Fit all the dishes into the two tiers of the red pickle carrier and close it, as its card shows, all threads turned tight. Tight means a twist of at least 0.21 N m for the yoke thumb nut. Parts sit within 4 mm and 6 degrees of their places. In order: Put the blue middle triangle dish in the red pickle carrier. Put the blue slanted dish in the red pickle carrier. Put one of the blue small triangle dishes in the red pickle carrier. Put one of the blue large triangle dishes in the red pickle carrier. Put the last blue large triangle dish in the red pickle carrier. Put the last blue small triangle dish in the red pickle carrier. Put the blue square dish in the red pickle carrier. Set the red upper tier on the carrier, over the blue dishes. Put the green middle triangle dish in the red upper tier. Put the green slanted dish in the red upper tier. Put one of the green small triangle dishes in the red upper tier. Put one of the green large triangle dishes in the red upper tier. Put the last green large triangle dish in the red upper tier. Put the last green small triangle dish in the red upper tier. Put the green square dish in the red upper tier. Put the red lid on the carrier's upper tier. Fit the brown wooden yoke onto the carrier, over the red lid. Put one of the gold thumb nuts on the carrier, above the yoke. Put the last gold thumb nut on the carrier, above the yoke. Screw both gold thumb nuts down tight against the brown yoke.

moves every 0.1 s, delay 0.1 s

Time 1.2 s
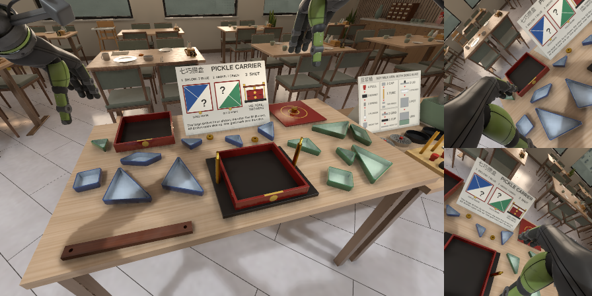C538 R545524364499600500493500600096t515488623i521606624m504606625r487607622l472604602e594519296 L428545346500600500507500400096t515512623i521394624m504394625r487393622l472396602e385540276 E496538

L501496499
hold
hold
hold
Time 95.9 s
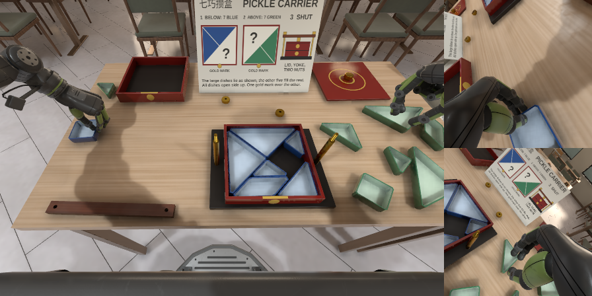C555 R594569320500600500462500593018t514530624i523563626m506564625r490540566l479539559e636549235 L403617353481598499402481491001t515461625i524446626m506445626r490460566l479461560e383548284 E500555

Lt501486495i498505497m499507497r500500497l501500497
Lt502482493i498506496m499508496
Lr500500497l501499497
Li499507497r500500497l501500497
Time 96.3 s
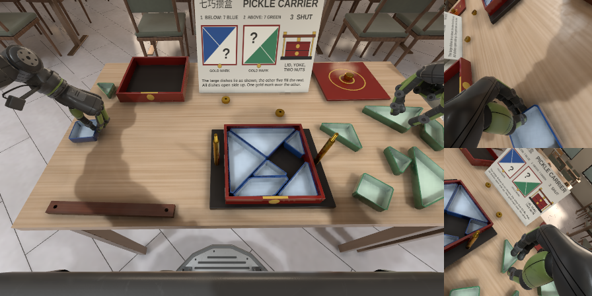C555 R594569320500600500462500593018t514530624i523563626m506564625r490540566l479539559e636549235 L402617353481598499402481491000t515460624i523446625m506446625r490460563l479461557e383548284 E500555

Ll500500498
Lt501485494r500500497l500500498
hold
L501492500r500500497l500499498
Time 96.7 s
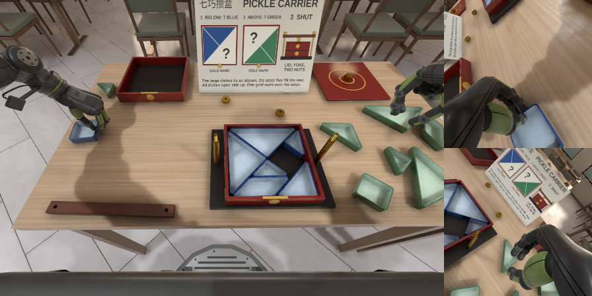C555 R594569320500600500462500593018t514530624i523563626m506564625r490540566l479539559e636549235 L402617353481598499402481491000t515460624i524445625m506446625r491460560l479461554e383548284 E500555

L503480501
L510472504500496500500e501487500
L521469509500491500500t501484494r499499499l500499499e504485504
L533472514500486500500e507485507
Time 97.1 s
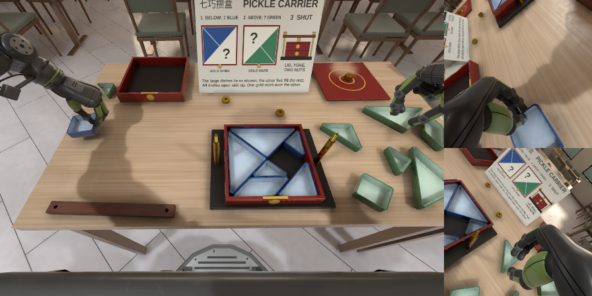C555 R594569320500600500462500593018t514530624i523563626m506564625r490540566l479539559e636549235 L406609355481598498403481487000t515460624i524446625m506446625r491460558l479460552e383545283 E500555

L543477515500482500500e509486510
L549482514500480500500r500499499l500499499e511485511
L551486512500478500500e512486511
L552488510500477500500e514484511
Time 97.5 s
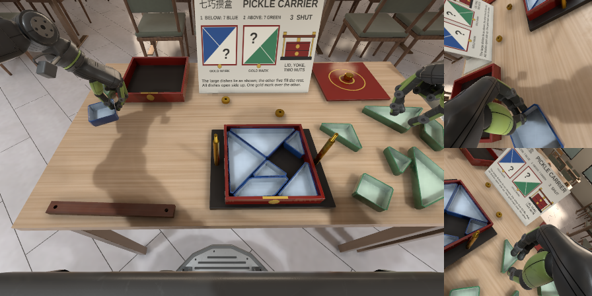C555 R594569320500600500462500593018t514530624i523563626m506564625r490540566l479539559e636549235 L425600361482598492410481461000t515460624i524446625m506446625r490459557l478458551e387538287 E500555

L552490507500476500500r500498499e517482513
L553491505500475499500e521478514
L553493502500475499500e525476514
L554494499500475500500e528478515
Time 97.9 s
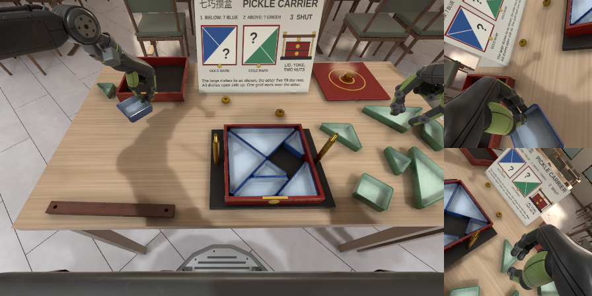C555 R594569320500600500462500593018t514530624i523563626m506564625r490540566l479539559e636549235 L448597364486598487430481431000t515460624i524446625m506446625r490457556l478458551e394530293 E500555

L554495496500475500500e531482516
L553495495500475500500e534485517
L551496492500474500500e536488517
L552496490500474500500e542485515
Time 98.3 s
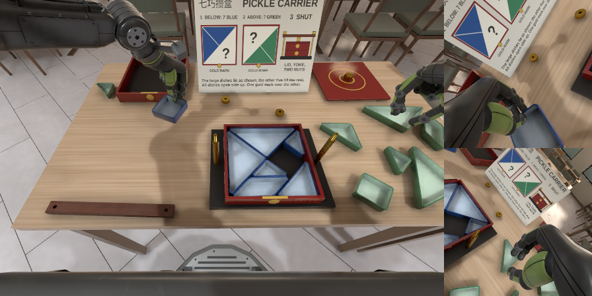C555 R594569320500600500462500593018t514530624i523563626m506564625r490540566l479539559e636549235 L472595362491598482460480410000t515460624i524446625m506446625r490457556l478458551e408522300 E500555

L551497487500474500500e548483513
L551498484500474500500e553484510
L550498482500474500500e551493510
L550499479500474500500e546507512
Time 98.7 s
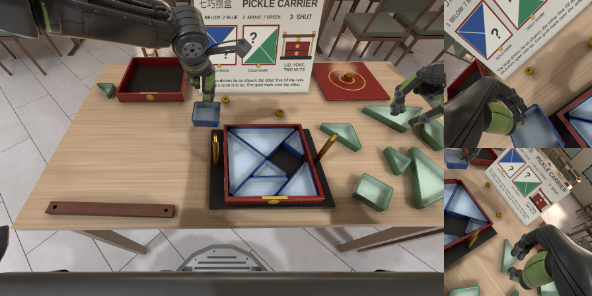C555 R594569320500600500462500593018t514530624i523563626m506564625r490540566l479539559e636549235 L495594357498598481497481402000t515460624i524446625m506446625r490457556l478458551e428515306 E500555

L548500478500475499500e544511510
L547501475500476499500e550508505
L545501473500476500500e549514504
L545502470500476500500e546525505
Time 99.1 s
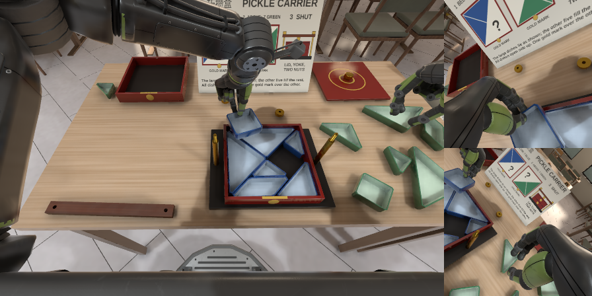C555 R593569320500600500462500593018t514530624i523563626m506564625r490540566l479539559e636549235 L517595347506598483533482407000t515460624i524446625m506446625r490457556l478458551e449518309 E500555

L542503469500477500500e543531504
L536503469499480500500e540531501
L530505471500483500500e535530498
L522507476500487500500e527527497
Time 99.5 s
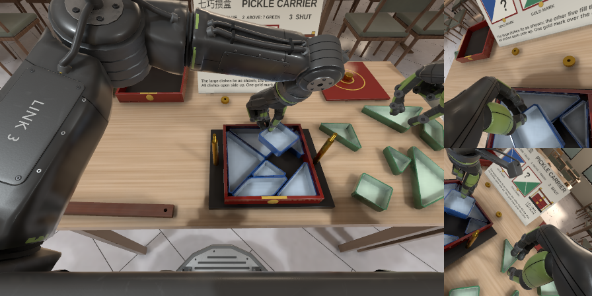C555 R593569320500600500462500593018t514530624i523563626m506564625r490540566l479539559e635549235 L534597334511598485561482423000t515460624i524446625m506446625r490457556l478458551e467530311 E500555

L514509483500492500500e518524498
L506508491500496500500e510517499
Le503510500
hold
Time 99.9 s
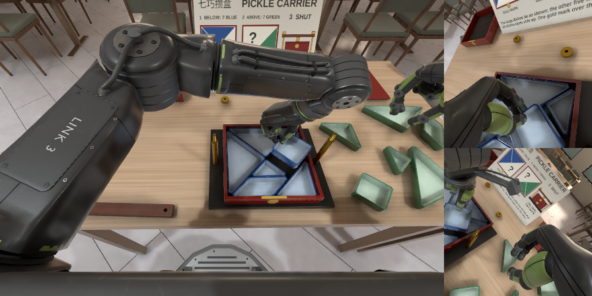C555 R593569320500600500462500593018t514530624i523563626m506564625r490540566l479539559e635549236 L540601328512598487570482430000t515460624i524446625m506446625r490457556l478458551e475540310 E500555

hold
hold
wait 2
L499499498
hold
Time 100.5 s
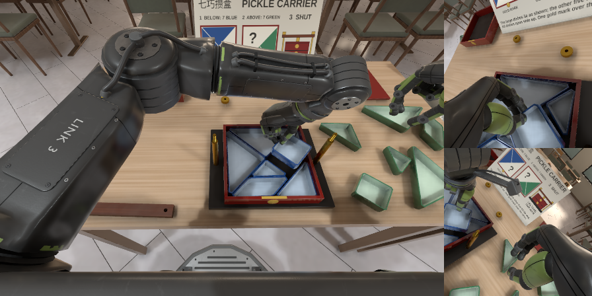C555 R593570320500600500462500593018t514530624i523563626m506564625r490540566l479539559e635549236 L540601328512598487569482430000t515460624i524446625m506446625r490457556l478458551e475541311 E500555

hold
hold
L499501499501501502500
L499503498503503504500
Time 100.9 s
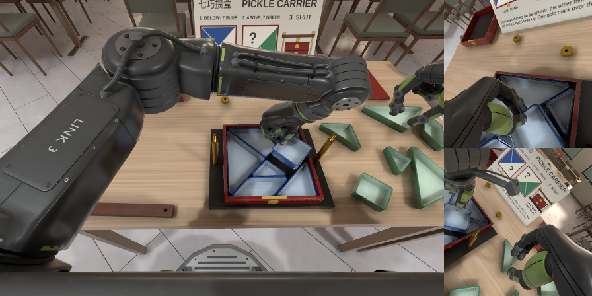C555 R593570320500600500462500593018t514530624i523563626m506564625r490540566l479539559e635549236 L540601328512598487569482430000t515460624i524446625m506446625r490457556l478458551e475541311 E500555

L499506498503503504500
L499507499502501503500
L499504499e504508499
Le501506500
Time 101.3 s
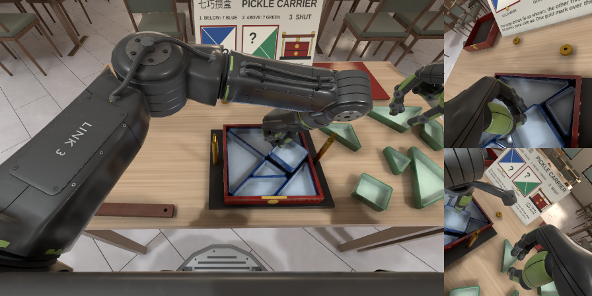C555 R593570320500600500462500593018t514530624i523563626m506564625r490540566l479539559e635549236 L540604328506599490568489428000t515460624i524446625m506446625r490457556l478458551e478542310 E500555

hold
hold
hold
L499499499500501499500
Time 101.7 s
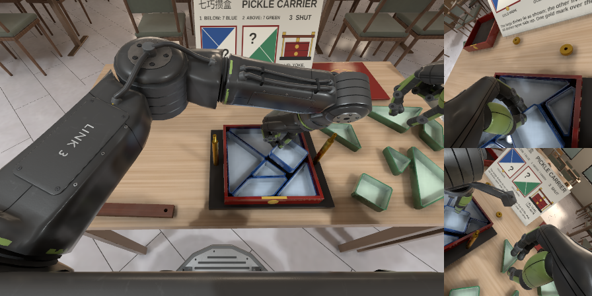C555 R593570320500600500462500593018t514530624i523563626m506564625r490540566l479539559e635549235 L540604328506599490568489428000t515460624i524446625m506446625r490457556l478458551e478544310 E500555

L499500500501501499500
L499502500
L499504499e500509500
L499504499e502510500
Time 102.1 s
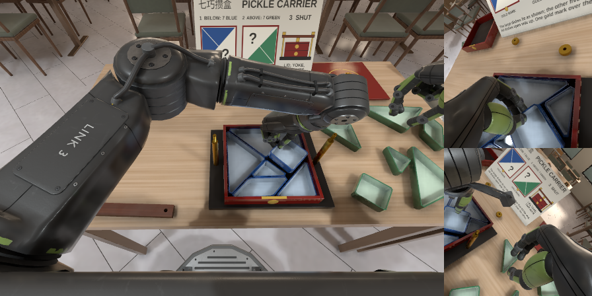C555 R593570320500600500462500593018t514530624i523563626m506564625r490540566l479539559e635549235 L540605328507599491567489427000t515460624i524446625m506446625r490457556l478458551e477544310 E500555

L499504499e500510500
L499504499
L499504499
L499504499
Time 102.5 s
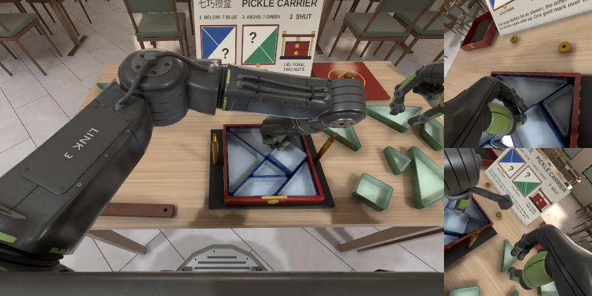C555 R593569320500600500462500593018t514530624i523563626m506564625r490540566l479539559e635549236 L540607328507599491567489427000t515460624i524446625m506446625r490457556l478458551e477548310 E500555

L499505499
L499504499
L499503499
hold
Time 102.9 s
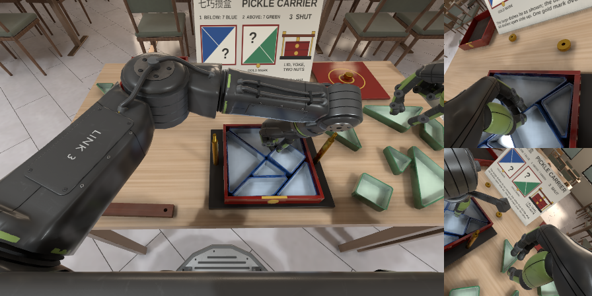C555 R593569320500600500462500593018t514530624i523563626m506564625r490540566l479539559e635549236 L540610328507599491567489427000t515460624i524446625m506446625r490457556l478458551e477549310 E500555

L499498499
hold
L499499499
hold
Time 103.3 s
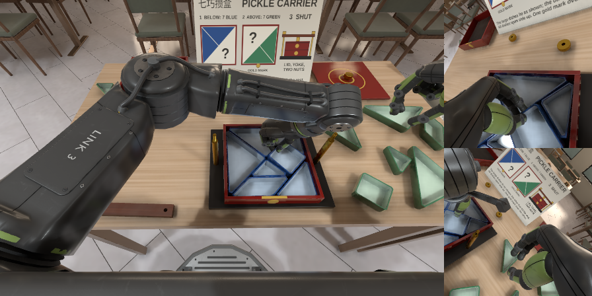C555 R593569320500600500462500593018t514530624i523563626m506564625r490540566l479539559e635549236 L540610328507599491567489427000t515460624i524446625m506446625r490457556l478458551e477549310 E500555

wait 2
Lt501488496i498506498m500505498
Lt500497499i500502500m500501500
Lt500501500i500499500m500499500
Lt500503500i500496500m500497500
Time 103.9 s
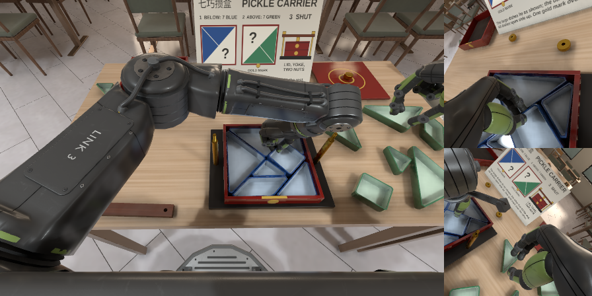C555 R593569320500600500462500593018t514530624i523563626m506564625r490540566l479539559e635549236 L540610328507599491567489427000t515461625i524446625m506446625r490457556l478458551e477549310 E500555

Lt500504500i500494500m500494500
Lt500506499i500492500m500493500r500501502l500501501
Lr500502506l501502505
Li500498500r500502504l500502504
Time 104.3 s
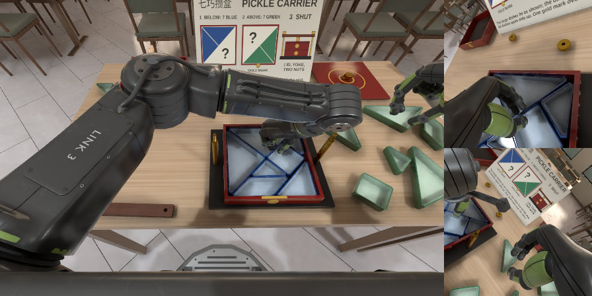C555 R593569320500600500462500593018t514530624i523563626m506564625r490540566l479539559e635549236 L540610328507599491567489427010t515466624i524440625m506440625r490457556l478458551e477549310 E500555

Lt500501500r500502506l501501506
Lr500501505l500501504
Ll501501504
hold
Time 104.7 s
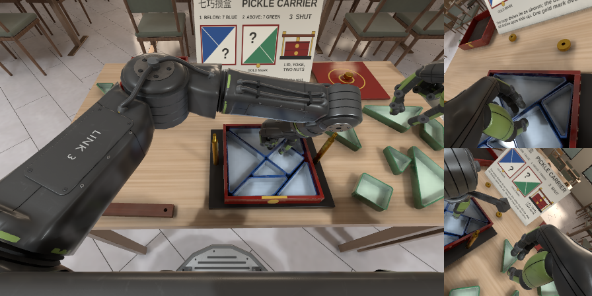C555 R593569320500600500462500593018t514530624i523563626m506564625r490540566l479539559e635549236 L540610328507599491567489427016t515469624i524438625m506438625r490460564l479461558e477549310 E500555

Lr500500501l500500501
L499498499
L501495498
L504492496
L508493494
